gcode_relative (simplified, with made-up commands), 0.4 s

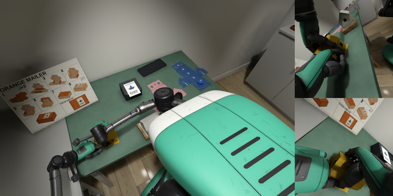R 518 83 49, -6 3 -100, 91 -42 -6, 78, tips 12 -1 124, 21 93 125, 3 93 125, -13 93 122, -28 91 109. L 489 158 0, -1 -24 -97, 2 97 -24, 0, tips 32 -78 94, 30 -108 122, 5 -40 64, -10 -38 59, -22 -38 55. Base. Camera 91 170 861, 40 -44 -80, -75 -66 -2

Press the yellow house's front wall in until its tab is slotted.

T1 G91 G1 X7.6 Y-4.5 Z20.2 A4.4 B9.8 C0.6 S82.7
T1 M100 (thumb) -4.2 -8.0 -1.1
T1 M100 (index) 0.0 5.8 -1.0
T1 M100 (middle) -0.1 4.5 0.0
T1 M100 (ring) 0.0 3.7 0.1
T1 M100 (little) 0.8 1.6 -0.6
T2 G91 G1 X-13.3 Y41.3 Z15.4
T2 M100 (index) -0.7 0.3 -0.1
